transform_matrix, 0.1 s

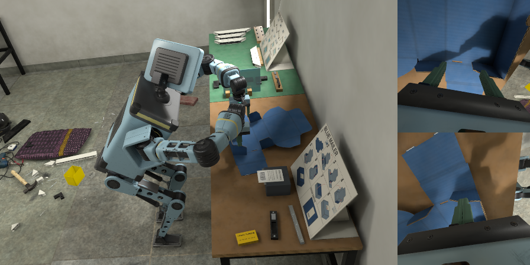R 532 -132 83, 1 1 -100, -100 0 -1, 0. L 554 109 80, 0 -1 -100, -100 -4 0, 77. Base. Camera 488 -1554 1326, -9 78 -63, 99 1 -12
right matrix: -0.003 -1.000 0.014 0.532 -1.000 0.003 0.009 -0.132 -0.009 -0.014 -1.000 0.083; gripper: 0.000
left matrix: 0.045 -0.999 -0.002 0.554 -0.999 -0.045 -0.009 0.109 0.009 0.002 -1.000 0.080; gripper: 0.077
base: 0.000 0.000 0.000

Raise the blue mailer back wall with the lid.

right matrix: -0.001 -1.000 0.002 0.530 -1.000 0.001 0.004 -0.132 -0.004 -0.002 -1.000 0.072; gripper: 0.005
left matrix: 0.043 -0.999 -0.001 0.554 -0.999 -0.043 -0.007 0.108 0.007 0.001 -1.000 0.073; gripper: 0.078
